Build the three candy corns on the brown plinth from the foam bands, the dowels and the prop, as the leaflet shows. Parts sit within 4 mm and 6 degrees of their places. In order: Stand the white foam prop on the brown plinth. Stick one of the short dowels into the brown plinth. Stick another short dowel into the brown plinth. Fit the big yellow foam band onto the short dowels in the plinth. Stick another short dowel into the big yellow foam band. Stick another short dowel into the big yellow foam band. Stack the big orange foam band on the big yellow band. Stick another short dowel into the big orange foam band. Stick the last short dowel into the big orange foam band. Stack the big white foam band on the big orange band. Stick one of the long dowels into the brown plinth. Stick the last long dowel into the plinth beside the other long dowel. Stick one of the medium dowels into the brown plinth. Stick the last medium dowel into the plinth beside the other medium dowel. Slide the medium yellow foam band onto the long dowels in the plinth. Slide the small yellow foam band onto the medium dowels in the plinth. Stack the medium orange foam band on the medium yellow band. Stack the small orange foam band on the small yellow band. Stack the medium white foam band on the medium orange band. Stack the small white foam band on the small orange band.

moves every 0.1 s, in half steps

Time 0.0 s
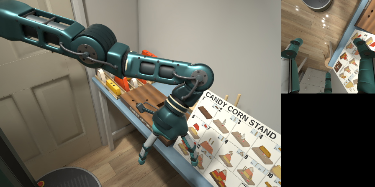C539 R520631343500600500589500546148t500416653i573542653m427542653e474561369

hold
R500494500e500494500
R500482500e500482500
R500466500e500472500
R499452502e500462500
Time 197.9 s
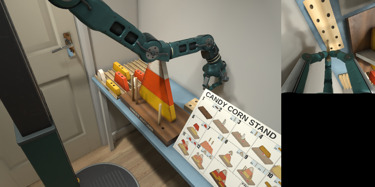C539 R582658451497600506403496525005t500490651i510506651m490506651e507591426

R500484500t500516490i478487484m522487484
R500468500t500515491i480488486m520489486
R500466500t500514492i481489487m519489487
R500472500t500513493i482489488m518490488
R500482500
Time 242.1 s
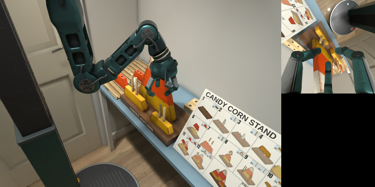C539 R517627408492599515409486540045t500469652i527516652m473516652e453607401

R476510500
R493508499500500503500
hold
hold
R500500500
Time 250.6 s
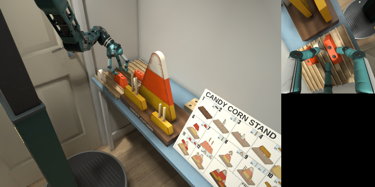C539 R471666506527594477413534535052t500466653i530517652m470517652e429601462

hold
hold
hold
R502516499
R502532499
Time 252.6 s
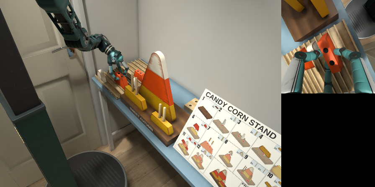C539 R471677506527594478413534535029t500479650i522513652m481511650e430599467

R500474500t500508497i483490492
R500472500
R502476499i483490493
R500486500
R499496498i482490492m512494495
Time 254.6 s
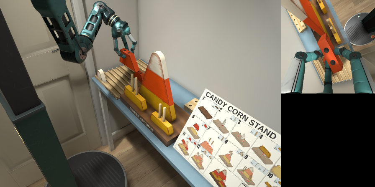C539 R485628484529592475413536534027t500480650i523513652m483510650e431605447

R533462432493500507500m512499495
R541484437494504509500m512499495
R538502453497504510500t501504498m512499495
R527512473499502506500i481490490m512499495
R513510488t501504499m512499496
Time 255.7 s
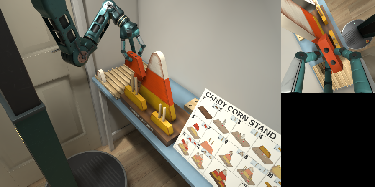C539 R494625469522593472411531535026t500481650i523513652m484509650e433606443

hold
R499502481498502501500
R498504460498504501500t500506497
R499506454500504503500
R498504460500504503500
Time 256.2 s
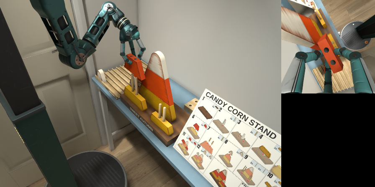C539 R494626463520594471412530537026t500481650i523513652m484509650e431607439

R500502476
hold
hold
hold
hold
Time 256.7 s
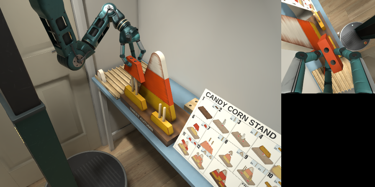C539 R494626460519594470412530537026t500481650i523513652m484509650e430607437

hold
R500502500
R500504500
R499506498
R500510500
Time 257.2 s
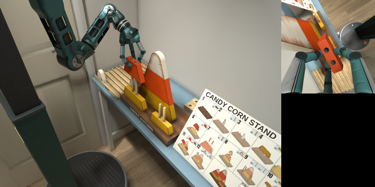C539 R494627460519594470412530537026t500481650i523513652m484509650e430607437

R500512500
R500512500
R500508500
hold
hold
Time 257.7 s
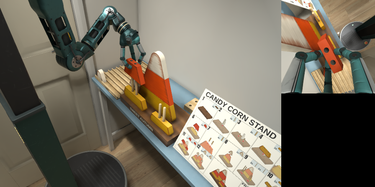C539 R494629460519594470412530537026t500481650i523513652m484509650e429607436

R500516500t500504498i484491493m509495496
R500532500498500501500t500502499i487492494m506496497
R500546500t500501499i489494495m504497498
R500556500502498499500t500501500i490494496m503498499
R500562500504496495500t500500501i491495496m502499499
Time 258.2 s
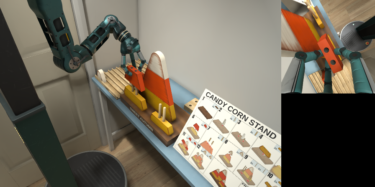C539 R494641460519594470412530537028t500480650i523513652m483510650e427607434

R499562498505498494500t500499501i492495497
R497556500505500494500m502499499
R499548498505500494500m501499500
R500534500t500499500i493496498
R500520500
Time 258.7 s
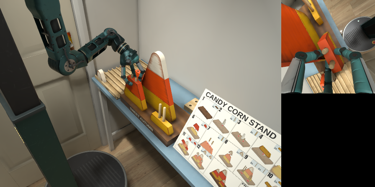C539 R493653460524593474413533537029t500479651i523513652m482510651e424608429

R500510500
R500504500
hold
R500502500500500500500
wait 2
Rm501500499
R500500500t500497500i496498498m498501500
Rt500494501i500500499m494503501
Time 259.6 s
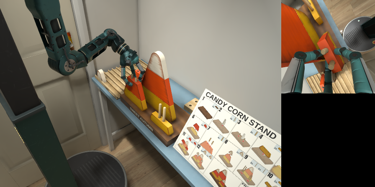C539 R493654460524593474413533537030t500478651i523514652m482510651e424608429

Rt500492502i503502500m491505502
Rt500493502i504502501m492505502
Rt500496501
R500496500i502501500m498501500
R499476498
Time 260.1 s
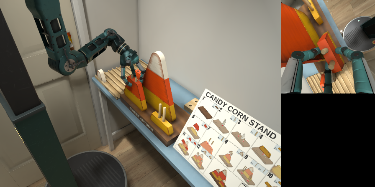C539 R493653460524593474413533537046t500469653i527516653m473516653e424608429

R498456497
R499452498
R500458500
R500474500
hold
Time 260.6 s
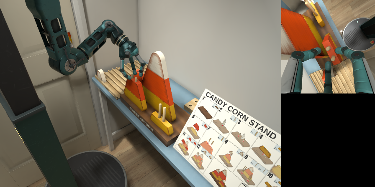C539 R493643459524593474413533537046t500469653i527516652m473516652e424608430

hold
hold
R496490518505502504500
R491482539510502507500t500499500m499501500
R493488562518502512500
R497500578524504517500t500498500i501501500
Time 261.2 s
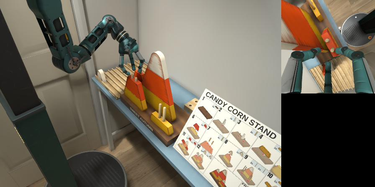C539 R492641467519596481412525541047t500468653i527516652m472516652e427607434

R509522585526502516500
R519542582526500513500i502501500m499501500
R523554577525500511500
R523558574523498508500t500499500m498501500
R523560574520496508500
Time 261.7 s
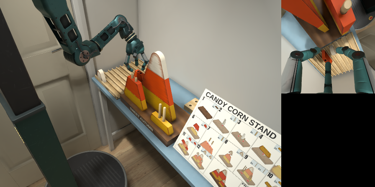C539 R496652490507600503411504544051t500466653i529517653m471517653e436605445

R520560576517496507500
R515558580513498505500
R511554581512498506500
R507550579512496506500
R502544572509496506500
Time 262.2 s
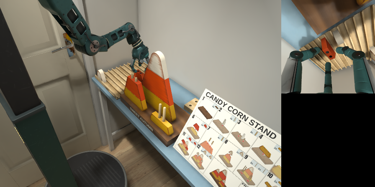C539 R499668512499599516409493542052t500466653i529517653m470517653e445600458

R500534554505498504500
R498524536504500502500
R499512516
R499504506
R500500500
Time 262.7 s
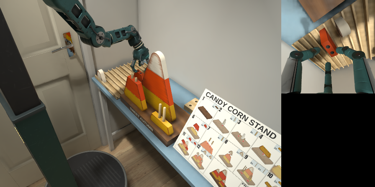C539 R499673521497598519409489541052t500466653i530517653m470517653e449595466

hold
hold
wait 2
R502522499
R500542497
R500542497
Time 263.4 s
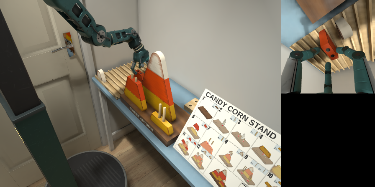C539 R499678521497598519409489541052t500466653i530517653m470517653e450594467

R500530500t500502500i498499500m502499500
R499516498t500504499i495497499m504497499
R497504500t500502500i498499500m502499500
hold
R499500498
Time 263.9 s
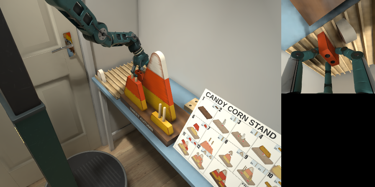C539 R499682521497598519409489541046t500468653i527515652m472516652e451593469

Rt500503500i498499500m502499500
Rt500509500i493496500m507496500
Rt500511500i490494500m510494500
Rt500503499i496498499m504498499
Rt500506497i492495496m507496497
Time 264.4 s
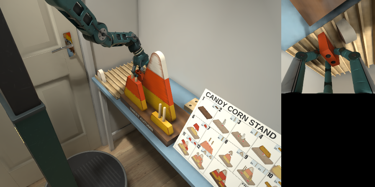C539 R499682520497598519409489541034t500476653i523513653m478513653e451593469

Rt500510495i485491492m512493493
R500498500t500512495i483490491m514492493
R500486500
R500474500t500509496i484491492
R500472500
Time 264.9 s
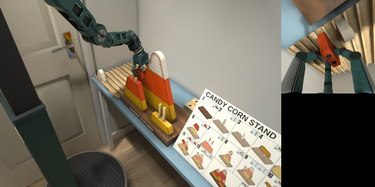C539 R499679520497598519409490541027t500480651i523513652m483510650e450594467

R500478500
R500488500
R500496500
hold
hold
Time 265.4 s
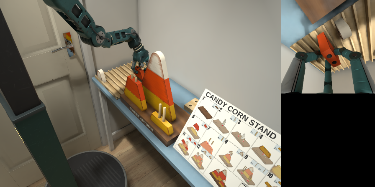C539 R499676520497598519409489541027t500480650i523513652m483510650e449595466

R500478497
R501450494
R498428487
R497414475498502501500
R495408459
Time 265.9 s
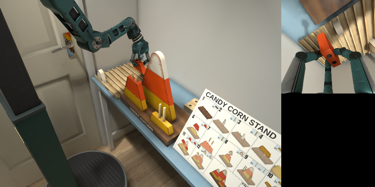C539 R499659516497598519410490542027t500480650i523513652m483510650e446599460

R492412447498502501500
R488420435498502501500
R487428426497502502500
R485438417496502501500
R486446412496502501500
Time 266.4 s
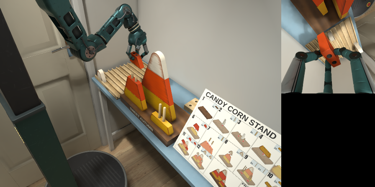C539 R495639497497598517410490543027t500480650i523513652m483510650e441603449

R487454409
R487460406496500501500
R487466403494500502500
R488470400
R492474400496498501500
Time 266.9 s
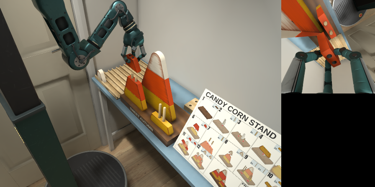C539 R492629473497599515411490544027t500480650i523513652m483510650e434606438

R498478398496498501500
R503484397494498502500
R508488398
R517492400497498502500
R525494401497496502500
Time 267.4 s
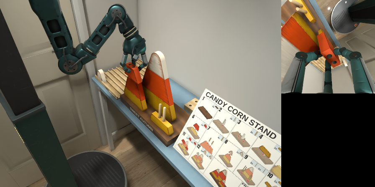C539 R494625442495599512410490542027t500480650i523513652m483510650e431607431

R537498404497496502500
R552504411497498502500
R566510424497498502500
R578514437498498504500
R588520454
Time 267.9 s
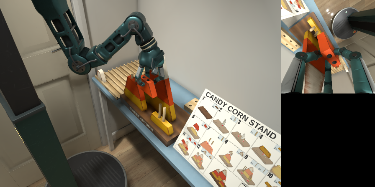C539 R511627421491599510409488540027t500480650i523513652m483510650e444605428

R594528470500498503500
R590536488502498503500
R578542499501500502500
R552544504
R526538506
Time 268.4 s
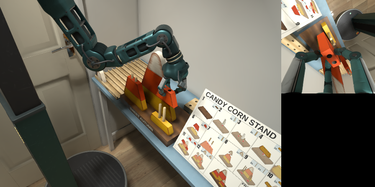C539 R530638418488599511409484539027t500480650i523513652m483510650e459600425

R509522506
hold
hold
hold
hold
R500500500501500502500
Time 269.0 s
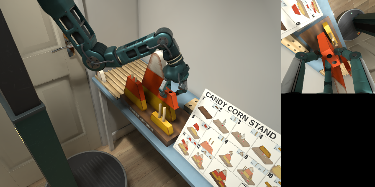C539 R531639419489599511409485539027t500480650i523513652m483510650e459600426

hold
hold
R487502492
R477504485
R476504483
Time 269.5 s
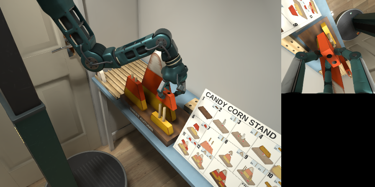C539 R528640417488599512409485539027t500480650i523513652m483510650e457601425

R480504485501502502500
R487502492
hold
hold
hold
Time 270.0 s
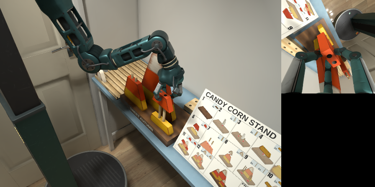C539 R526640415488598512410484540027t500480650i523513652m483510650e455602425

hold
hold
R500502500
R502504499
R500508500
R500510500500498500500
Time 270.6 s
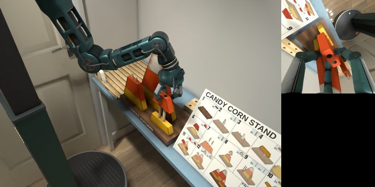C539 R526641415487598512410484539027t500480650i523513652m483510650e455602425

R500512500
R500512500
R500508500
hold
hold
hold
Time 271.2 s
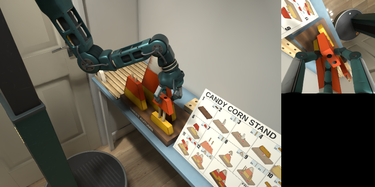C539 R526643415487598512409484539027t500480650i523513652m484509649e454602425

R498516501499502498500t500504498i487492494m506497497
R498534501t500502499i489494495m504498498
R498550501t500501499i490494496m502499499
R498560501500502497500t500501500i491495497m501499500
R498560501502502496500t500501500i492496497m501500500
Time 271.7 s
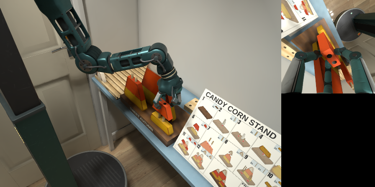C539 R526654415489599512410485540028t500479650i523513652m483510650e451603425

R498552501502500496500t500501500i493496497
R498538501502500496500t500500499m501500500
R500524500t500499500m499500500
Ri494496498
R500502500
